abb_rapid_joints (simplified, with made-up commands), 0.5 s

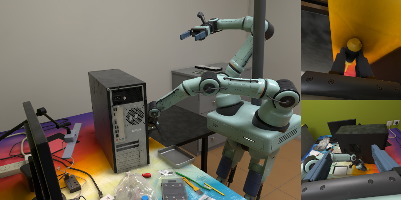R joints 58 -58 -26 124 53 88 89, 90 -313 545, 96 12 -26, 13 -99 2, 94. L joints -44 85 -4 52 13 34 -58, 381 -354 18, 1 -50 -87, 100 2 0, 26. Torso joints 331. Camera 1009 738 618, -50 -81 -29, -84 54 -4
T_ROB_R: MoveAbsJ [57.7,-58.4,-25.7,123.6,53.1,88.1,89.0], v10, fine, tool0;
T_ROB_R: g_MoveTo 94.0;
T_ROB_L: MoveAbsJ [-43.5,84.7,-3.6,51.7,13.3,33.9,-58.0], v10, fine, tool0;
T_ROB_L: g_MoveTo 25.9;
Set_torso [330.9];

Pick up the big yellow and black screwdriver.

T_ROB_R: MoveAbsJ [57.7,-58.5,-25.7,123.6,53.1,88.2,89.1], v10, fine, tool0;
T_ROB_L: MoveAbsJ [-44.8,74.2,-3.3,64.2,12.0,29.9,-59.7], v100, fine, tool0;
T_ROB_L: g_MoveTo 0.1;
